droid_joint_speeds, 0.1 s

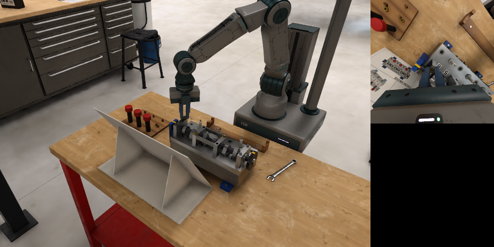R joints -7 22 -37 106 15 57 -84, 486 -182 171, 0 0 -100, -74 67 0, 12. Torso joints 503. Base. Camera 1190 402 783, -63 -52 -58, -64 77 0

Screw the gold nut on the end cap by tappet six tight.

[-0.41, 0.14, -0.55, 0.00, 0.30, 0.08, 1.96, 1.00, 0.000, 0.000, 0.000, 0.00]
